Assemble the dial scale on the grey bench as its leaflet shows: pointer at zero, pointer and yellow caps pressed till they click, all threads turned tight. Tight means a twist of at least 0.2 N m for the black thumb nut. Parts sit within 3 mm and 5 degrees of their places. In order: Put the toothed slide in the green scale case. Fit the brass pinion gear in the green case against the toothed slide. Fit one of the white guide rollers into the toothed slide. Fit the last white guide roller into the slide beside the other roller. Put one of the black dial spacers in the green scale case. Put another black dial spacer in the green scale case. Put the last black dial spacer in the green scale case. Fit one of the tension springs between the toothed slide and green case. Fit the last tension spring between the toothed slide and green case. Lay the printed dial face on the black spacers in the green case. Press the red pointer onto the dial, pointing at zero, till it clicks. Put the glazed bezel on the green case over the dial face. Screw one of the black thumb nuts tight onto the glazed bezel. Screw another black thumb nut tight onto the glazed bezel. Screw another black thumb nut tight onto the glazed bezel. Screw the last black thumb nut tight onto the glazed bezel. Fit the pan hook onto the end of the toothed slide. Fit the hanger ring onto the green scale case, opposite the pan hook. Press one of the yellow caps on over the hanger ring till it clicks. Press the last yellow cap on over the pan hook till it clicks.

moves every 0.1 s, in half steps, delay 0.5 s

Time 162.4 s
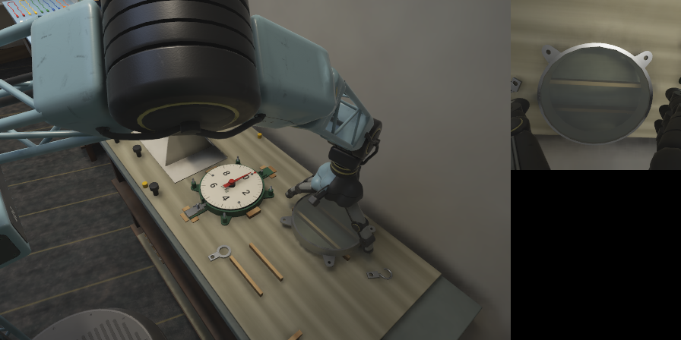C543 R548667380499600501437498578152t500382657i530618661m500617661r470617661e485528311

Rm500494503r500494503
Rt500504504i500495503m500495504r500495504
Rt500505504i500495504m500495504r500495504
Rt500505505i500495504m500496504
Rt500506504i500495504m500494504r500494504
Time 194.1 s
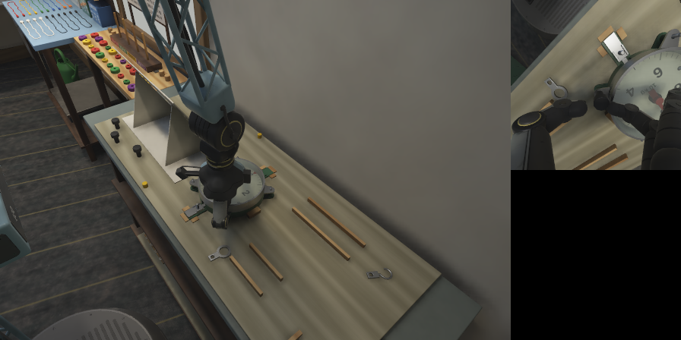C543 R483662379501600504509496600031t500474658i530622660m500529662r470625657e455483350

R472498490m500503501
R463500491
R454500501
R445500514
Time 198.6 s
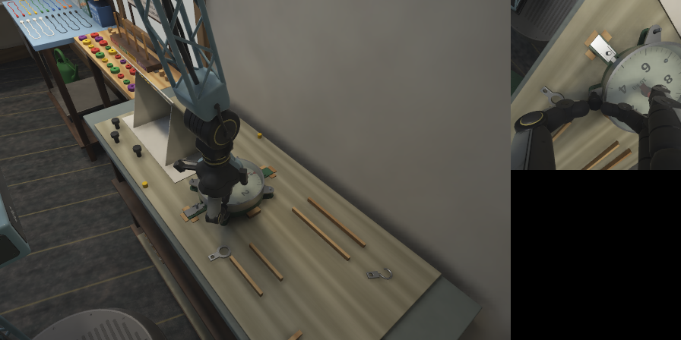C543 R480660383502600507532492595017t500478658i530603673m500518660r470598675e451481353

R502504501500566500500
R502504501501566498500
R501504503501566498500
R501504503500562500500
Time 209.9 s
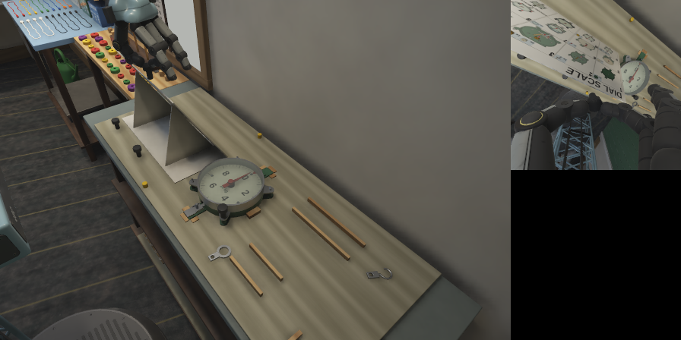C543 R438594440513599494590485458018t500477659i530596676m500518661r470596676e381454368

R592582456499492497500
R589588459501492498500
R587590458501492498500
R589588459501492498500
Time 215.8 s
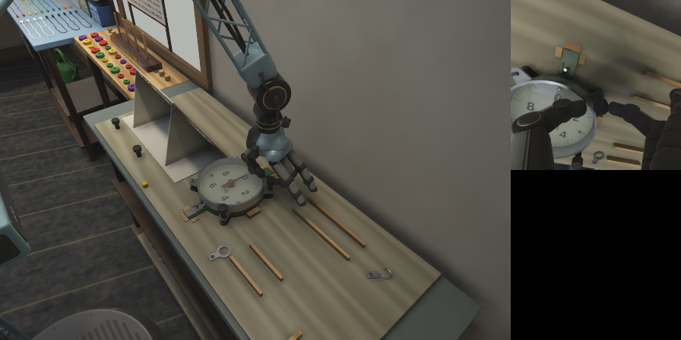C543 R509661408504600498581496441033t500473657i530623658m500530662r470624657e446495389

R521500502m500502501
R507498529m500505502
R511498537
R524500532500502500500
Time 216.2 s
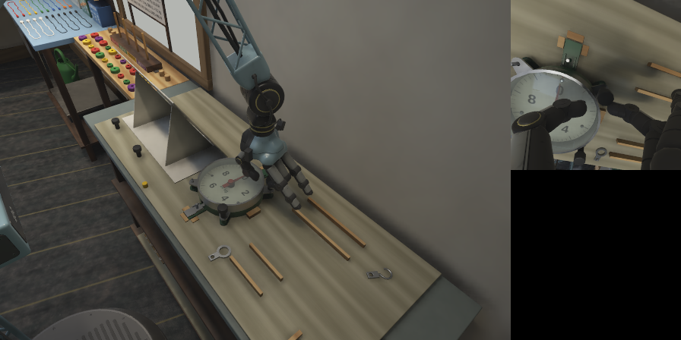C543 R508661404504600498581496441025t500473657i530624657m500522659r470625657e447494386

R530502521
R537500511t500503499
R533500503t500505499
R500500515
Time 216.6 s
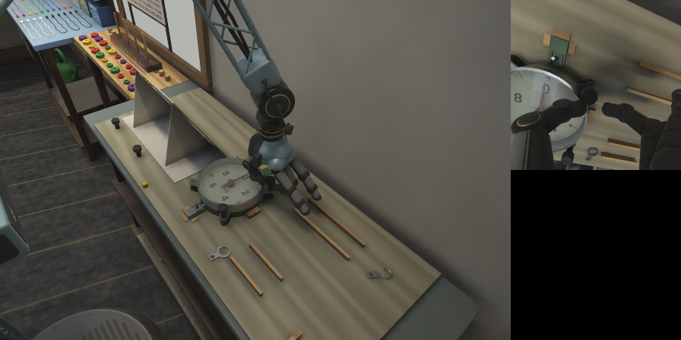C543 R511661404503600498581496442026t500472658i530624657m500522659r470625657e448496387

R460500533t500507498
R451498525t500505499
R466500494t500501500
R485502472t500499500
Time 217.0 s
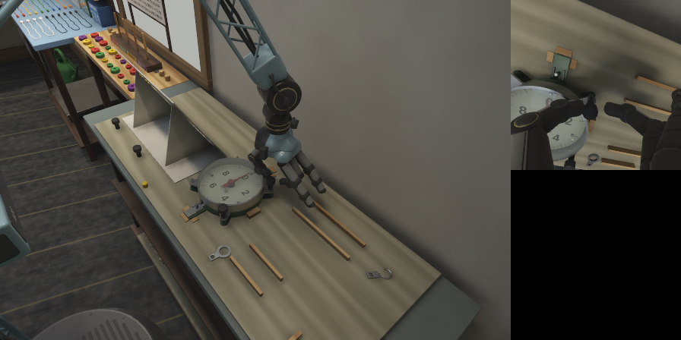C543 R517661409503600498581496441031t500469659i530624657m500523660r470625657e450499389

R485502468t500498500
R479502478
R477502486m500494498
R473502491m500492497
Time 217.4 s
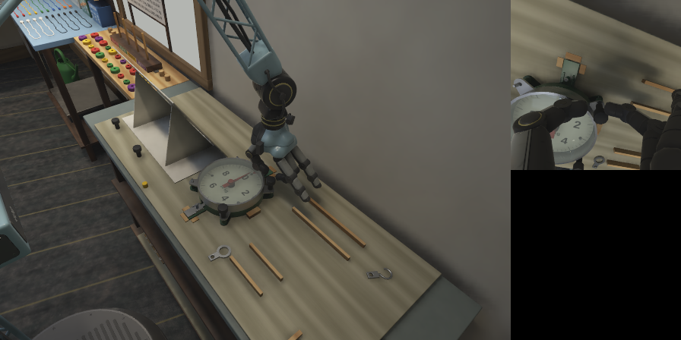C543 R511661413504600498581496441026t500476657i530624657m500525661r470625657e446497392

R476502495m500490497
R503502477m500489497
R534502455m500488496
R540502467m500494498
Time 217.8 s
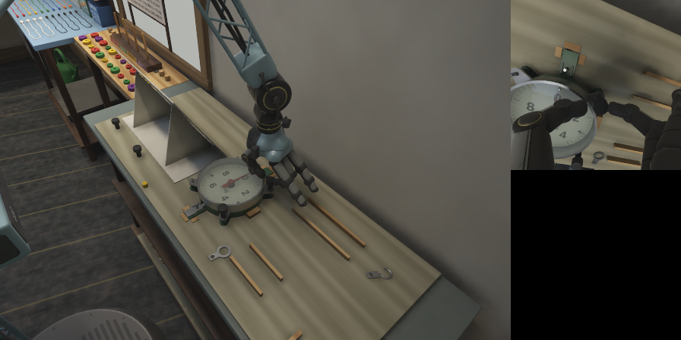C543 R509661408503600498581496441032t500474658i530624657m500530662r470625657e446495389

R523500501m500502501
R507500529m500504502
R510500539m500504502
R523500533t500501500
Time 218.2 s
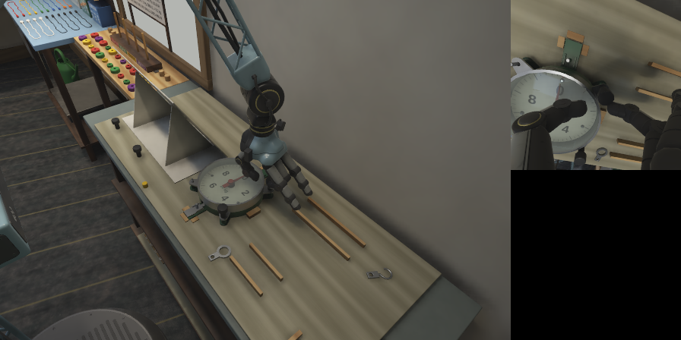C543 R507661404503600498581496441025t500474657i530624657m500523660r470625657e447494387

R531500524
R537498511m500501500
R532500500t500505499
R501502513
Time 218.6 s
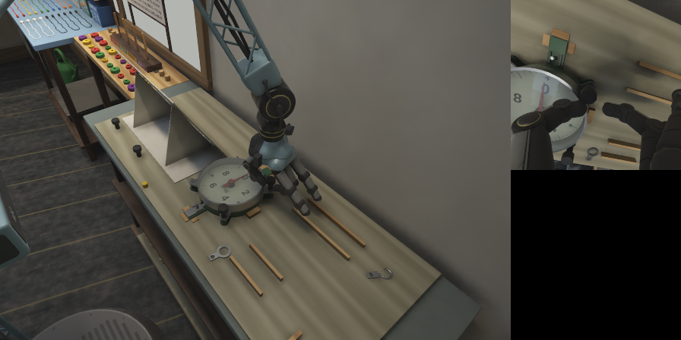C543 R511661404503600498581496441026t500472658i530624657m500522660r470625657e448496387

R462502534t500508497
R451500525
R465498496t500501500
R484500472t500499501
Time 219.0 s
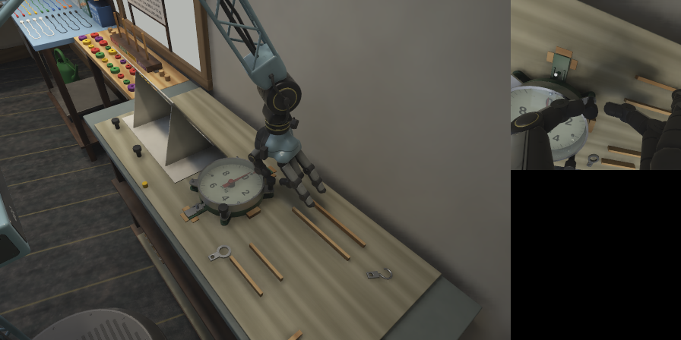C543 R517661409503600498581496441031t500469660i530624657m500524660r470625657e450499389

R483502467t500498501
R481502479m500494498
R477502486m500493498
R473502491t500499500m500491497
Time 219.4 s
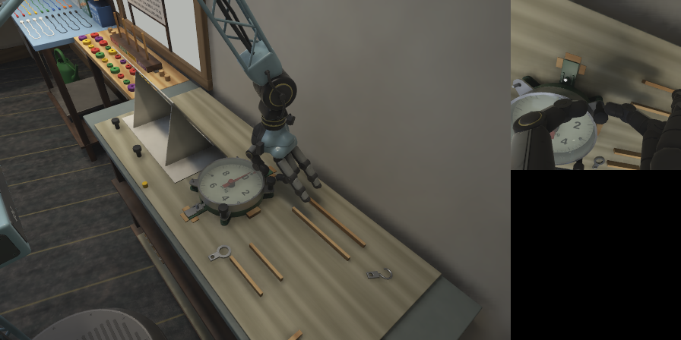C543 R511661413504600498581496441026t500476657i530624657m500526661r470625657e446497392

R474502494m500490497
R504502476m500489496
R536502454m500488496
R540502467m500494498
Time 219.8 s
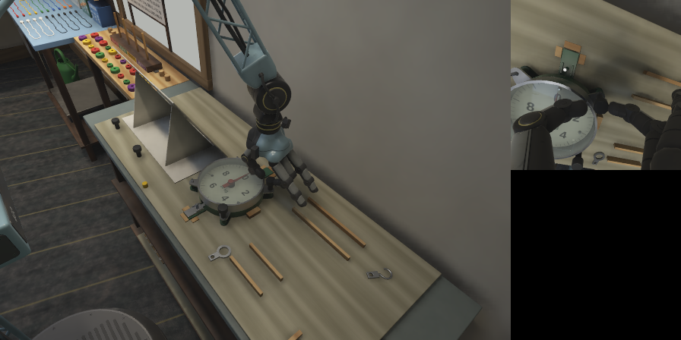C543 R509661408504600498581496441032t500474658i530624657m500530662r470625657e446495390

R521500502m500502501
R507500531m500505502
R511500537
R524500532
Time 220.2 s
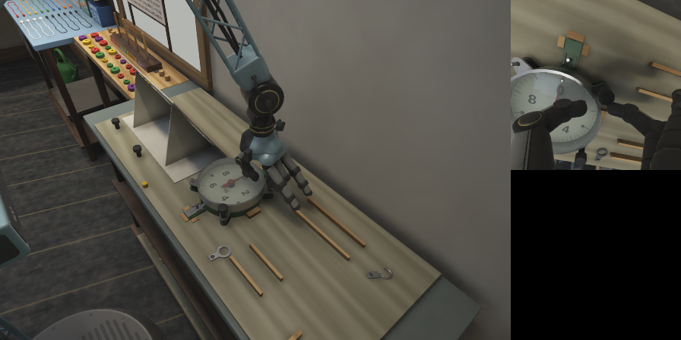C543 R508661404503600498581496441025t500474658i530624657m500522659r470625657e447495387

R529500523t500502499
R535500510t500504498
R532502502
R502500516t500506498
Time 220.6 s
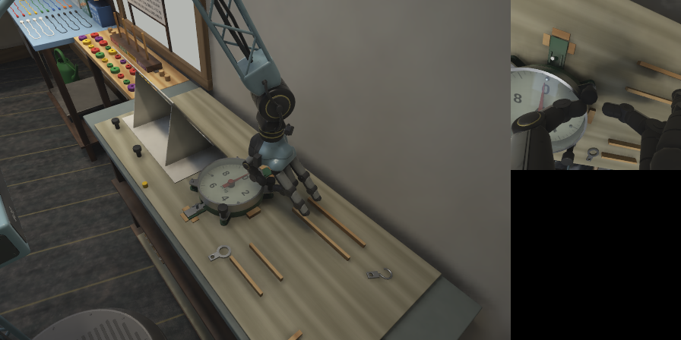C543 R511661404503600498581496441027t500472659i530624657m500522659r470625657e448496388

R463500537t500507498
R457498536
Rt500501500
Rt500498500
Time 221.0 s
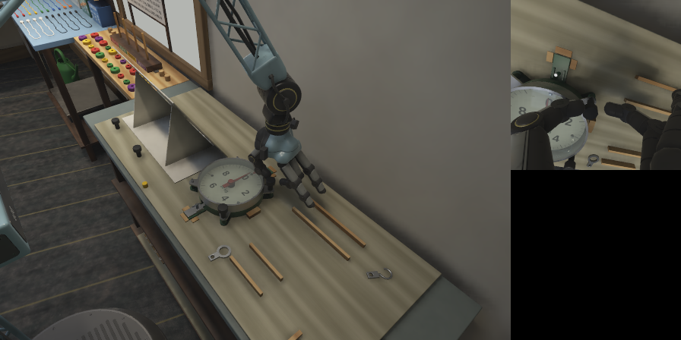C543 R517662409503600498581496441030t500470659i530624657m500524660r470625657e450499390

R503500499t500498501
hold
hold
R500500500
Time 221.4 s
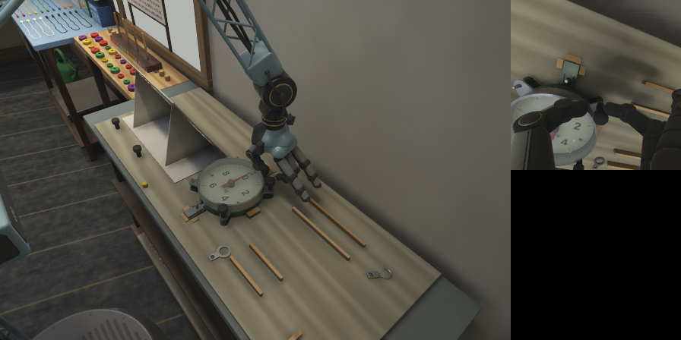C543 R511661414503600498581496441024t500476657i530624657m500524660r470625657e446498393

R499500502
hold
hold
hold
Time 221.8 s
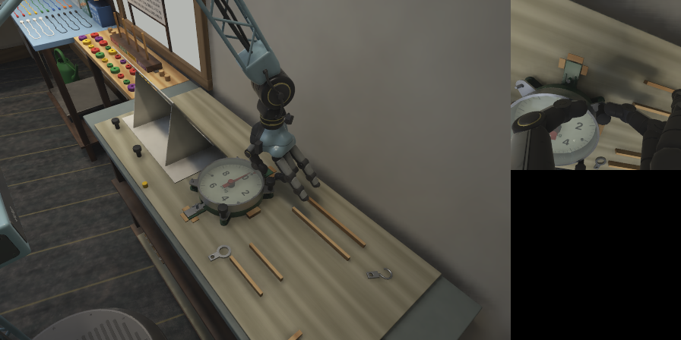C543 R512662414503600498581496441026t500474658i530624657m500524660r470625657e446498393

R493500486
R485500474
R485500472
R483502469
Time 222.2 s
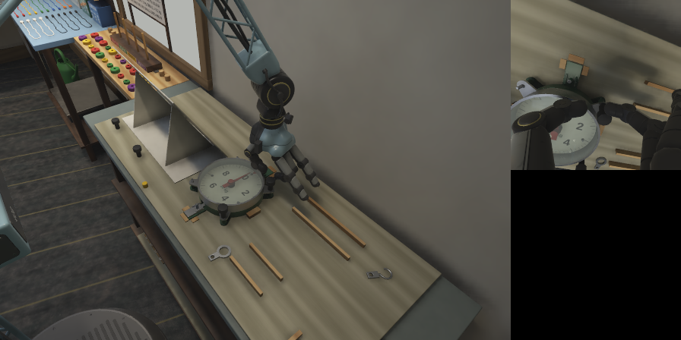C543 R512662415503600498581496441026t500474658i530624657m500524660r470625657e446499393

R478502476
R474502485m500492498
R471502492m500490497
R474502494m500488497
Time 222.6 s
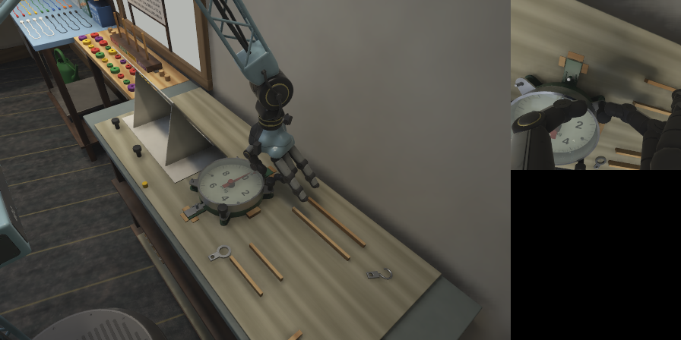C543 R511661413504600498581496441030t500474658i530624657m500527661r470625657e446497392

R504504474m500487496
R535504456m500486495
R538502470
R520500504m500501501
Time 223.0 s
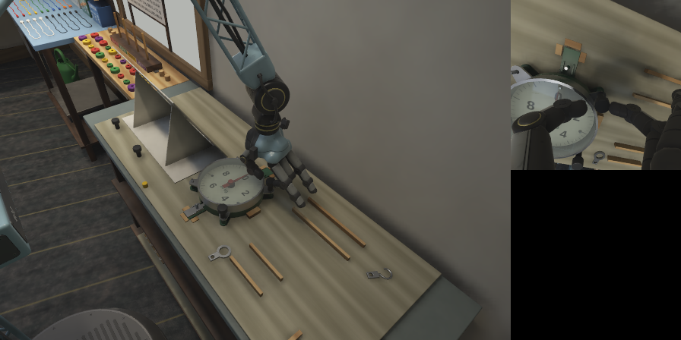C543 R508661407504600498581496441034t500474658i530624657m500532662r470625657e445495390

R507498531m500505502
R514500540
R523502529
R529500519t500502499
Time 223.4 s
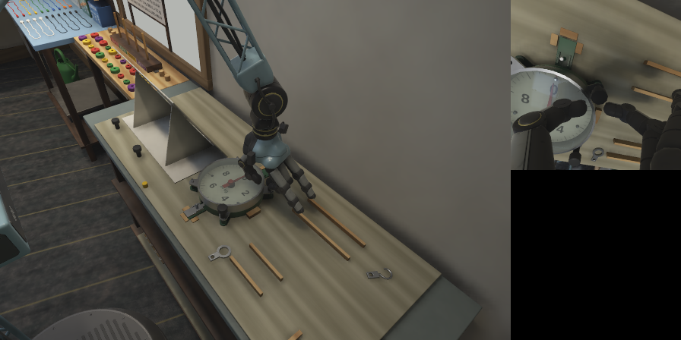C543 R510662401503600498581496441022t500474658i530624657m500519658r470625657e449495386

R533498509t500502498
R529500503t500504498
R494500519
R456498538t500504498
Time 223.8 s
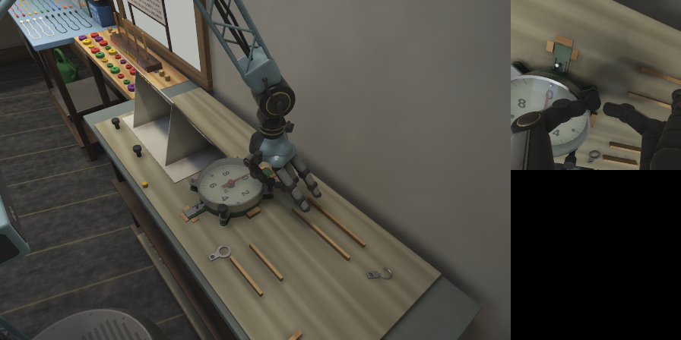C543 R512662407503600498581496441027t500472659i530624657m500523659r470625657e448498389

R449498524t500502499
R468500493t500499500
R487500473t500499501
R485502468
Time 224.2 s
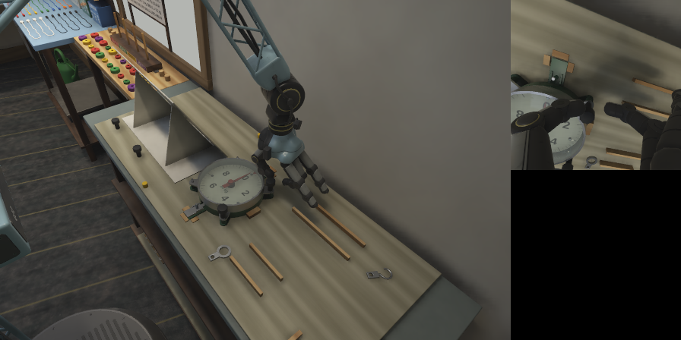C543 R518662409503600498581496441027t500472658i530624657m500523660r470625657e449500391

R475502470
R475504483m500493499
R472504490m500491498
R474504494m500489498
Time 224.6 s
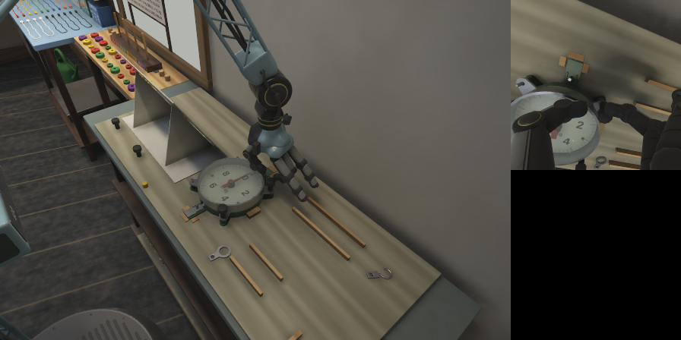C543 R511662413504600498581496441027t500475657i530624657m500525660r470625657e445497392

R503504473m500488497
R534504455m500486496
R538502470
R522500505m500501500
